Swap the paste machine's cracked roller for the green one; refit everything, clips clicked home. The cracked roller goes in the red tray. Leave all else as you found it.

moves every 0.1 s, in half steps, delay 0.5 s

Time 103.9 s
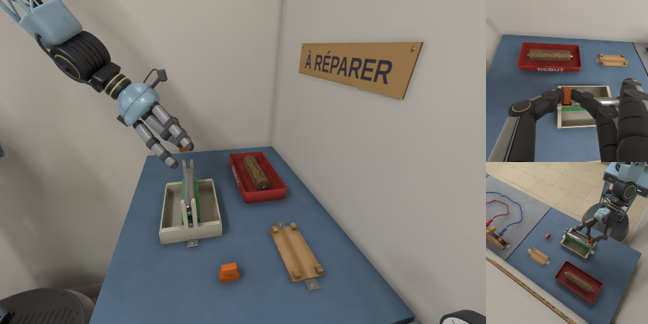C527 R462556391571571507515494401007t500484675i530606671m500514677r470595676e355413352

hold
R499504498500498500500
R499510498500496500500
R500516500
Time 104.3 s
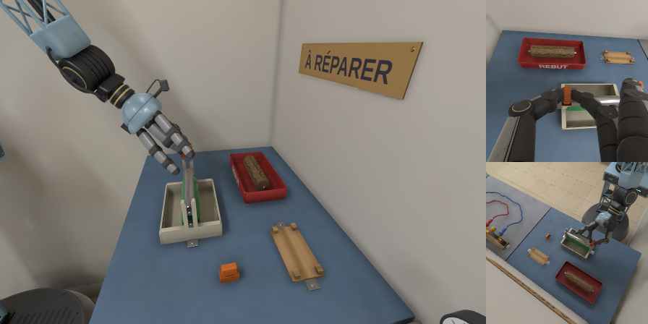C527 R462561393571570507515494401007t500484675i530606671m500514677r470595676e360415353

R498516501
R498516501
R500516500
R502516499
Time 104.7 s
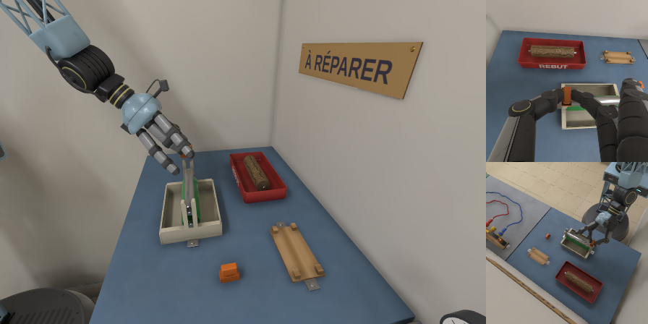C527 R462561393571570507516494401007t500484675i530606671m500514677r470595676e361416353

R500514500
R500510500
hold
hold
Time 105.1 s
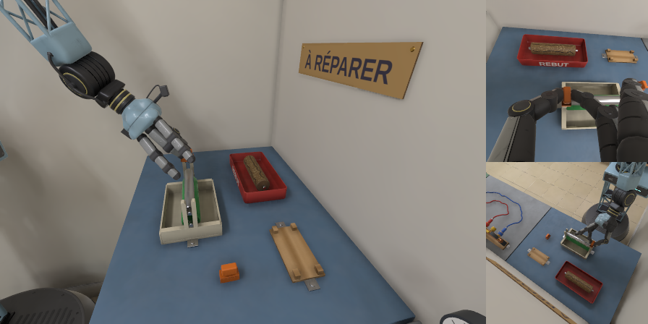C527 R461565393571570508517494402007t500484675i530606671m500514677r470595676e364417352

R502510499
R503514500
R504520499
R506522501
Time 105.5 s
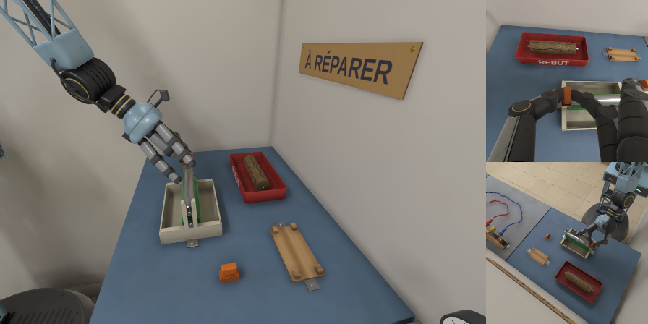C527 R461567393571570508517494402007t500484674i530606671m500514677r470595676e366418353

R506522501
R506520501
R504514499
R502506499
R502500499
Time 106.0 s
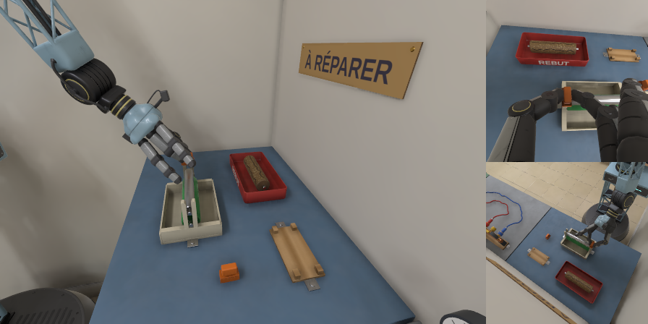C527 R462567393571570508517494402006t500485674i530606671m500514677r470595676e367419353

R500494500
hold
hold
R500498500t500522489i500501499m500464480r500499500
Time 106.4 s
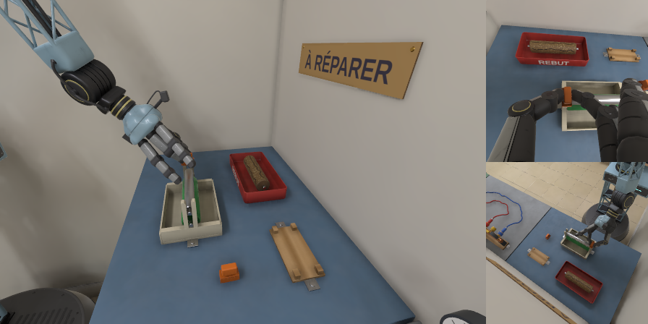C527 R461567393571570508517494402006t500485674i530606671m500514677r470595676e367419353

R502500499t500508497i500501500m500487495
Rt500499500i500501500m500500501r500501500
Rm500501500r500501500
hold
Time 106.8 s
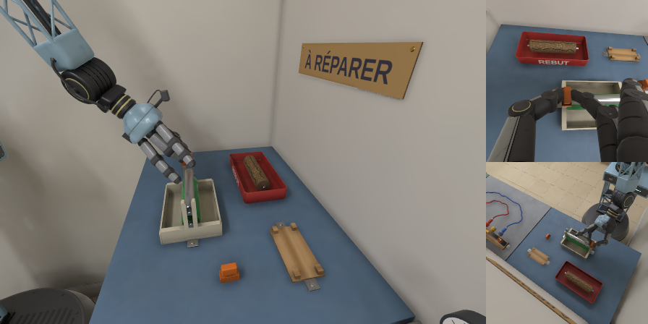C527 R461567393570571508517494402007t500484674i530606672m500514677r470595676e366418353

Rt500500499m500500499
Rt500498499m500502499
R500498500t500492500i500507495m500508499r500509495
R500478500t500487501m500512500r500517490
R500456497t500489501i500513490m500509500r500522486
R505440484t500495501i500511492m500504501r500518488
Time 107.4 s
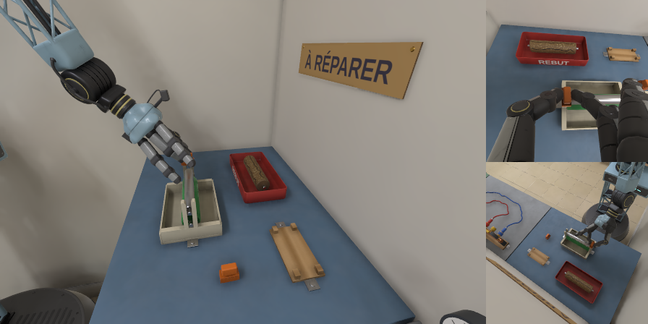C527 R461567393571570508517494402011t500482675i530606672m500516678r470596676e366418353

R514444468r500513490
R528464440r500508494
R539486417i500505496
R545506406i500505495e519504462
R546518403502500499500i500505495r500501499e530510466
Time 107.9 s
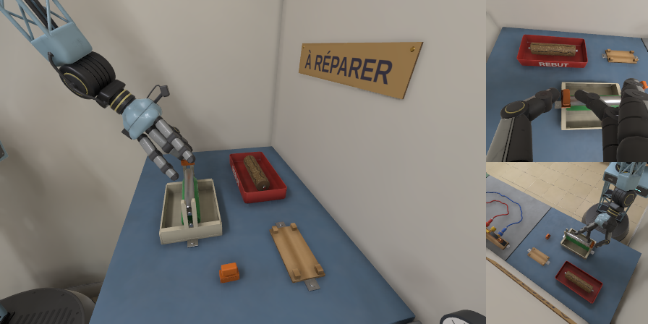C527 R462562393571570508517494402031t500472675i530609670m500526677r470610668e362416352

R544524404i500505496e537514469
R546526403503500500500e539516465
R546524403i500508493e541518461
R544524401i500505496e541520458
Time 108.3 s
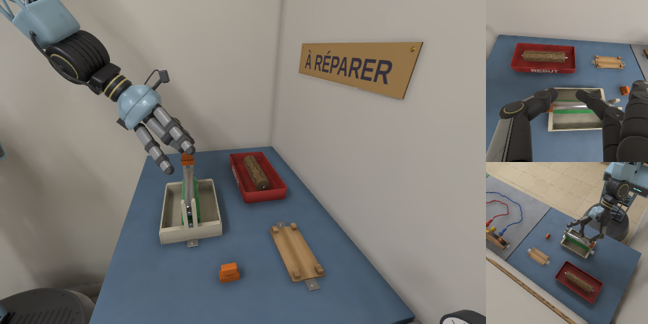C527 R467554381571570508517494402033t500471676i530618663m500527678r470624658e356413346

R546524403e541522458
R544526404e543524454
R545530406e544530441
R543536410502500499500e544536428
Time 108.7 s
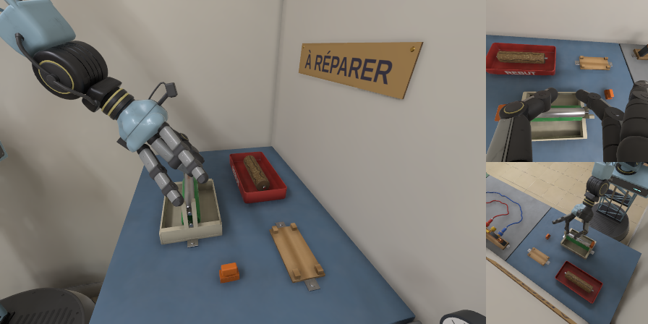C527 R476559361571570509517495402032t500471676i530620661m500527678r470624657e363416339

R535550423e549542428
R527560438e552544442
R517558465500500500500e547540469
R506548488e537530490
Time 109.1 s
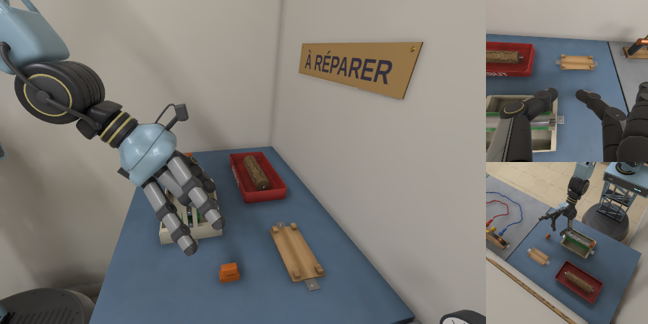C527 R486564340570571509517495402032t500471676i530625657m500527678r470625657e372420329

R500526497e521516502
hold
hold
hold
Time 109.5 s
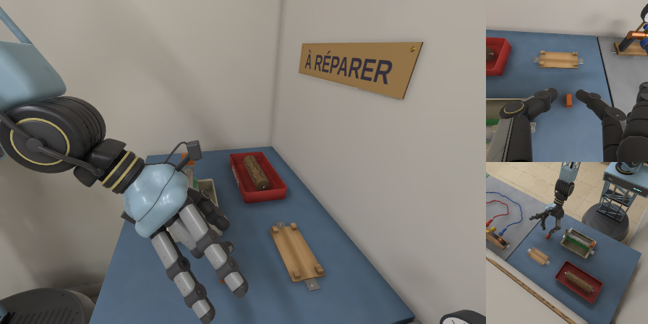C527 R494574323570571510517496402032t500471676i530625657m500527678r470625657e382429315

hold
hold
R501514502500498500500
R502528503500494500500
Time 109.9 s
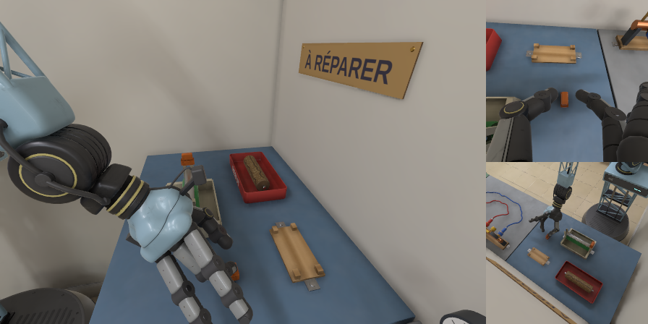C527 R494581321570570510517496402032t500471676i530625657m500527678r470625657e387433313

R501536502
R500532500
R500526500
R500524500
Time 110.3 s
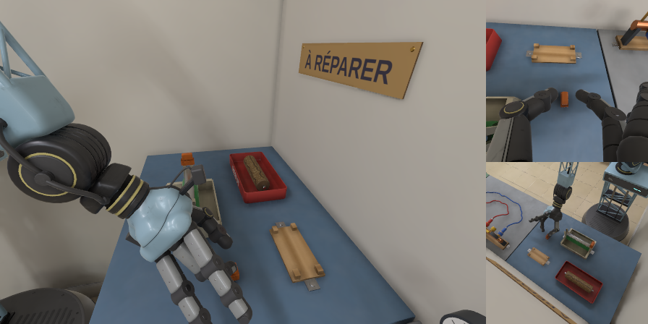C527 R494581321570570510517496402032t500471676i530625657m500527678r470625657e387433313

hold
R498504501
hold
hold
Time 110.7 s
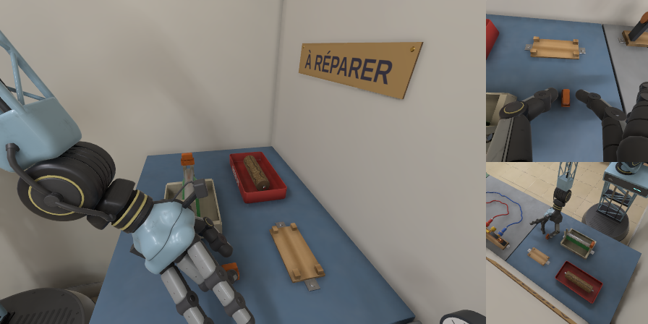C527 R495588321570571511520496402032t500471676i530625657m500527678r470625657e391437311

R500504500t500501500m500498500
R500508497t500504500m500495500
Rm500495500
Rt500504500m500495500
Rt500504500m500495500
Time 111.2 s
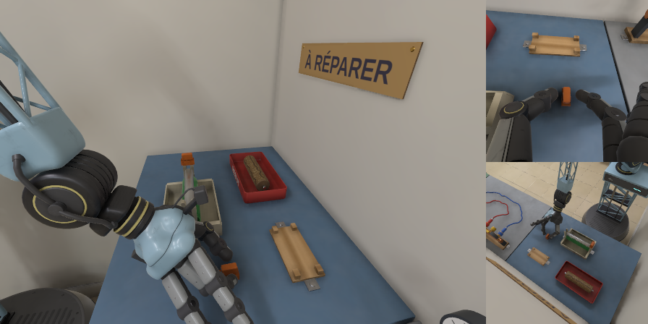C527 R495590321570570511520496402032t500471676i530625657m500527678r470625657e393439311

Rt500504500m500495500
Rt500504500m500495500
Rt500504500m500495500
Rt500504500m500495500
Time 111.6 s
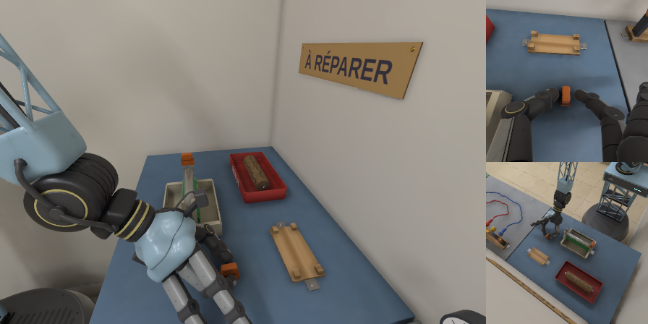C527 R495592321570571511520496402026t500473676i530625657m500523678r470625657e394440311

Rt500504501m500495500
Rt500499500m500499499
R498496501t500511495i500496503m500482491r500497503
R498478501t500522489i500493506m500465480r500493506
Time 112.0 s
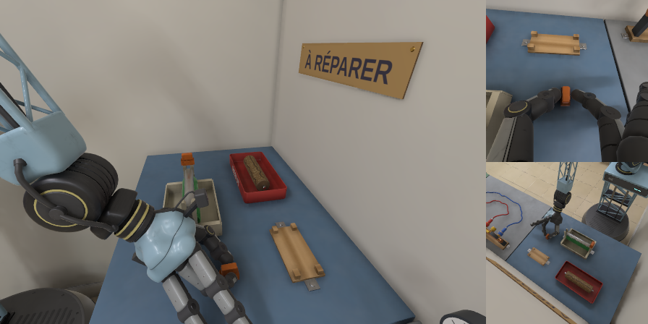C527 R495592321570571511520496402018t500477675i530625657m500518678r470625657e394440311

R498454504t500531484i500493506m500455471r500493506
R486430515500502500500i500492506m500457472r500492506
R472416530i500492506m500457472r500492506
R460416547497502500500i500492506r500492506
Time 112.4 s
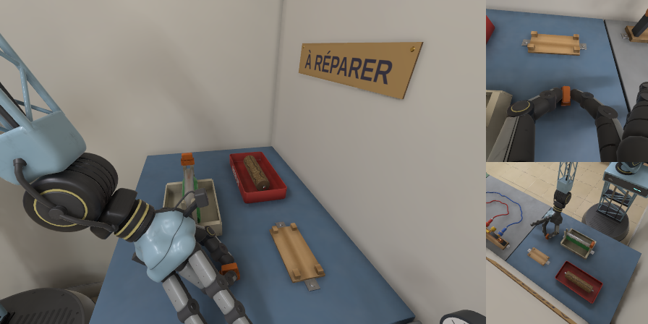C527 R495591321570570511520496402011t500480676i530625657m500515679r470625657e394440311

R448426558497504500500i500492505r500492505
R442434567497504500500i500492505r500492505
R439440569i500492505r500492505
R443450564498502501500i500492505r500492505
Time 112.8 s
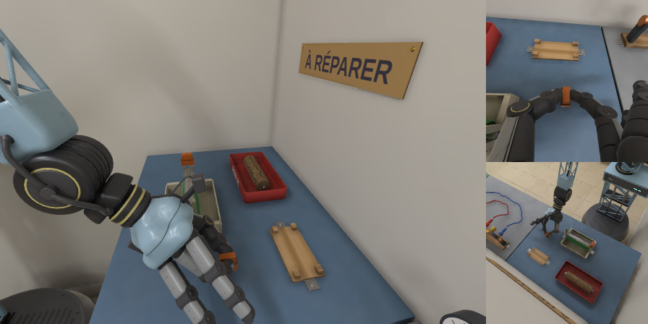C527 R494583322570571511519496402007t500482675i530618663m500512677r470618663e387434312

R451464555498502501500i500492504r500493504
R467490539
R481512521e498500528
R493516507i500496501r500498501e508504519
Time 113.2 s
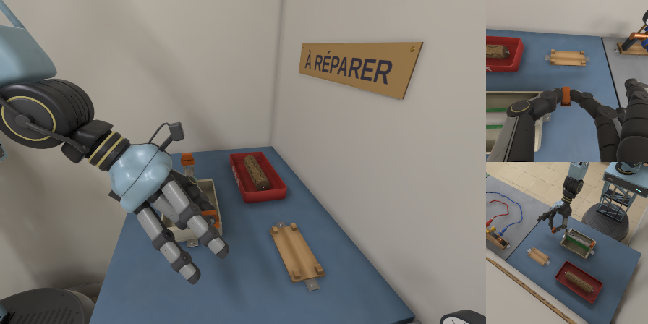C527 R483567334571570508517495402007t500482675i530607670m500512677r470608670e372421325

R500506503500500500500e505502506
Re502500499
hold
hold
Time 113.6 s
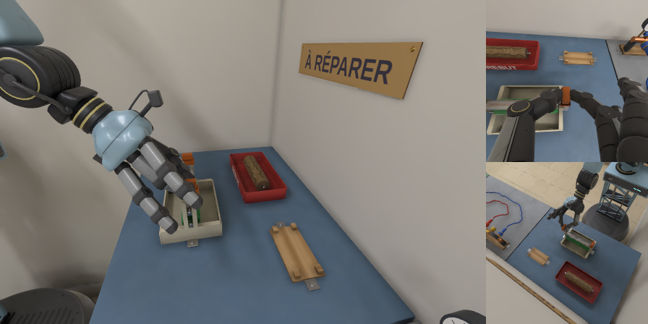C527 R473559345571570507516494401007t500482675i530598675m500512677r470600675e360414336

R500504500500498500500
R500510497
R500514497501498502500
R499516498
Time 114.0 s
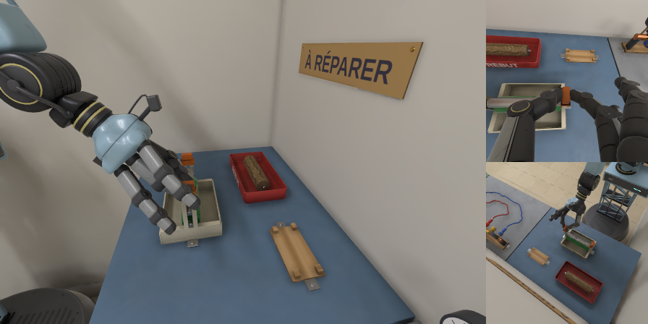C527 R472561346571570507515494401007t500482675i530594676m500512677r470598675e361415338

R499516498
R500516500
R500516500
R500514500
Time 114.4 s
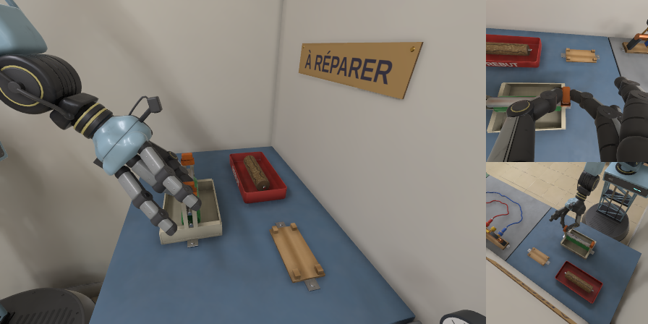C527 R472562346571570507516494402007t500482675i530594676m500512677r470598675e362415337

R500510500
hold
R500506500500500500500
hold
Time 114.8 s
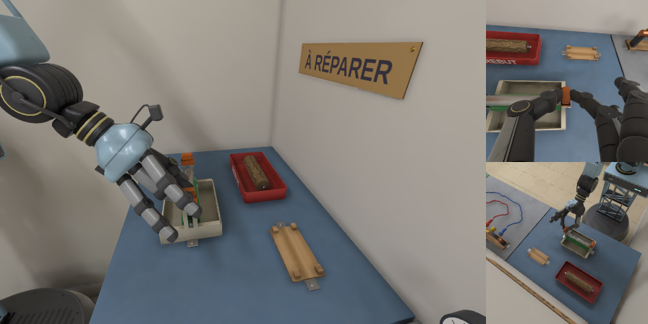C527 R472565346570571508517494402007t500482675i530594676m500512677r470598675e365417337

hold
R503510500
R503516500
R503520500
R506524501
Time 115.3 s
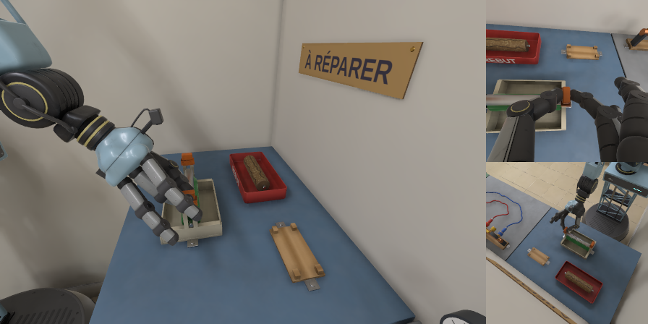C527 R472567346571570508517494402007t500482674i530594676m500512677r470598675e367417337

hold
hold
R504514499
R502506499
